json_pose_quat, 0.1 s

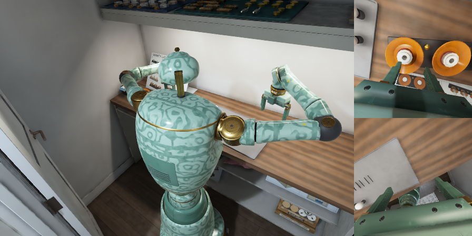R 370 -335 1087, -2 0 -100, -39 -92 1, 110. L 501 391 950, -1 0 -100, 6 100 0, 59. Base. Camera -541 -443 1772, 62 48 -63, 54 -83 -10
{"right": {"position": [0.370, -0.335, 1.087], "rotation": [0.003, 0.980, -0.200, -0.009], "gripper": 0.110}, "left": {"position": [0.501, 0.391, 0.950], "rotation": [0.003, -0.032, -0.999, 0.002], "gripper": 0.059}, "base": [0.000, 0.000, 0.000]}

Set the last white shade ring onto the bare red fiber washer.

{"left": {"position": [0.514, 0.339, 0.950], "rotation": [0.003, -0.010, -1.000, 0.002]}}
